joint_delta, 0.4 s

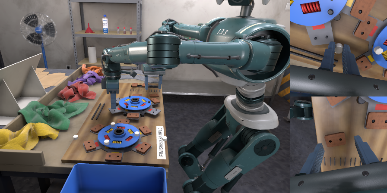R joints 95 43 -106 121 -94 77 -27, 370 -146 74, 1 0 -100, 97 25 1, 61. L joints 95 21 -106 78 97 -76 65, 532 95 78, 1 0 -100, -17 99 0, 16. Torso joints 378. Base. Camera 366 847 455, 4 -91 -40, -100 -5 2

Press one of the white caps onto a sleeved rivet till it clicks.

R468520477506459477510500 L506488501607479507621484 B500500500
